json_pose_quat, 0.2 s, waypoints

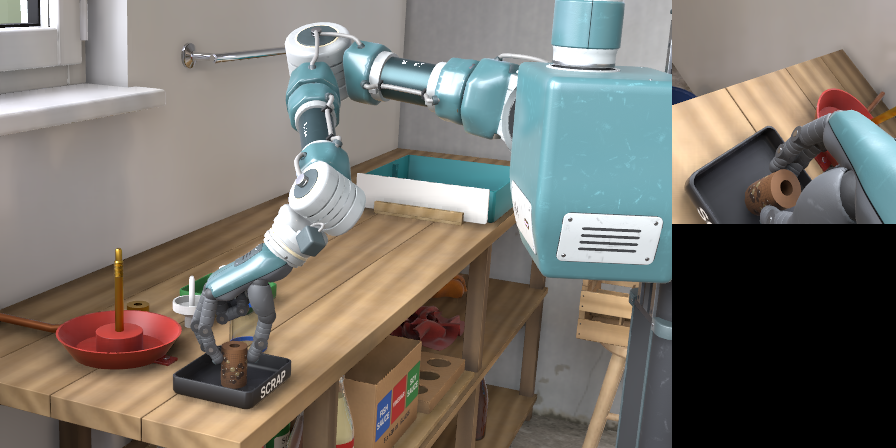R 439 -26 47, 1 0 -100, 100 5 1, 28, tips 14 25 124, 24 67 125, 7 69 125, -10 43 56, -22 42 51. Base. Camera 306 1106 502, 1 -97 -25, -100 -2 4
{"arm": {"position": [0.439, -0.026, 0.047], "rotation": [0.004, 0.688, 0.725, 0.005], "gripper": 0.028, "thumb": [0.014, 0.025, 0.124], "index": [0.024, 0.067, 0.125], "middle": [0.007, 0.069, 0.125], "ring": [-0.010, 0.043, 0.056], "little": [-0.022, 0.042, 0.051]}, "base": [0.000, 0.000, 0.000]}

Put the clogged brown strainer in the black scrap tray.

{"arm": {"position": [0.439, -0.026, 0.048], "rotation": [0.005, 0.694, 0.720, 0.005], "gripper": 0.036, "thumb": [0.014, 0.020, 0.124], "index": [0.024, 0.073, 0.125], "middle": [0.007, 0.075, 0.125], "ring": [-0.010, 0.042, 0.057], "little": [-0.021, 0.042, 0.051]}, "base": [0.000, 0.000, 0.001]}
